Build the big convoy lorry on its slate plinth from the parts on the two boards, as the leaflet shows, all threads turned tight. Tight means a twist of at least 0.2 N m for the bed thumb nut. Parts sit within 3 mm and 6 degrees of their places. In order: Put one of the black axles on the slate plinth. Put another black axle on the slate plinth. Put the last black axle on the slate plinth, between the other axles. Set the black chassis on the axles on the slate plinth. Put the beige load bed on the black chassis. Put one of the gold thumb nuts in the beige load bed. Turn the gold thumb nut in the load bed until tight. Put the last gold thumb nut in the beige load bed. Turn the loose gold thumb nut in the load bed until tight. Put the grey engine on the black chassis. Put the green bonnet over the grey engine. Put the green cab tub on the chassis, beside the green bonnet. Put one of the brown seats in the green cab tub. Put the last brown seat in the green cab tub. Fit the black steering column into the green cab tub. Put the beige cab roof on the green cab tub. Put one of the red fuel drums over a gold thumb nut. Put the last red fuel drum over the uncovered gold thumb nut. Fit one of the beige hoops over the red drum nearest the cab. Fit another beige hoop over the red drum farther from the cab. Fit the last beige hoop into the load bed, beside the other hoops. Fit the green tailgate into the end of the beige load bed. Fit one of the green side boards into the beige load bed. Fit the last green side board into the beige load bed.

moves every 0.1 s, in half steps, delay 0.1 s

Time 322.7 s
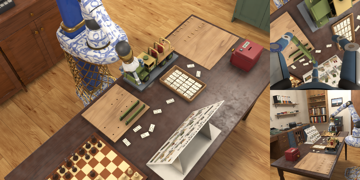C553 R482795501518597519597486478118t500427646i551529647m441536646e424693542

R574486623503500497500
R574484621t501510501i498499500m512486501
R574484621t501507501i503501500m508488501
R574486621504500499500t501505501i506503500m506489501e518494527
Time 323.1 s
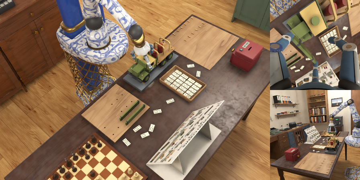C553 R497792527519596519597486478111t500429647i543525647m441537646e429688554

R574488621t501505501i507504500m504492501e520498517
R576490619t501504501i506504500m503493501
R577492621503500497500t500504501i505503500m503494501
R576496622m504494501
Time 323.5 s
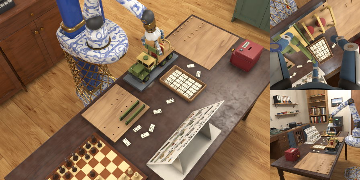C553 R514789555519596521597486478118t500427646i550529648m440536646e436688559

R574500621t500508502i498499500m508492502
R573518619503500497500t500513502i492495500m513489502
R569542609i491495500m513488502
R552576581i493496500
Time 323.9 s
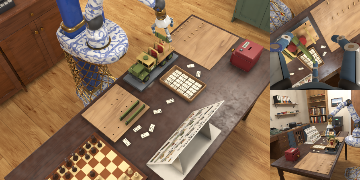C553 R529792580519596522596486478114t500428647i547527648m441537646e449692559

R532600552t501510501i497498500m511486501
R517592528t501508501i502501500m508487501
R507566516t501506501i505503500m506489501
R503534506t501505501i507504500m504491501
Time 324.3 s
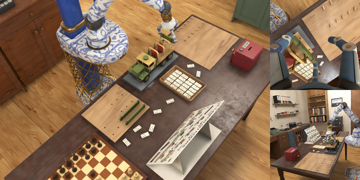C553 R536810590519596522596486478112t500428646i544525648m442537646e463699558

R500512500t501504501i506504500m504492501
Rt500503501i505503499m504494501
Ri504502499m504494501
Rt500508502i499499500m506492502
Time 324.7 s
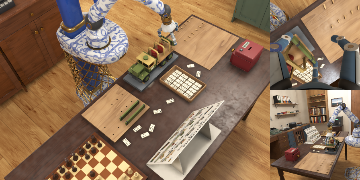C553 R536812590520595522596485477118t500427646i551529647m441536646e464700558

Rt500512502i493496501m511489502
Rt501513502i491495501m513488502
Ri492496500m514487502
Rt501511502
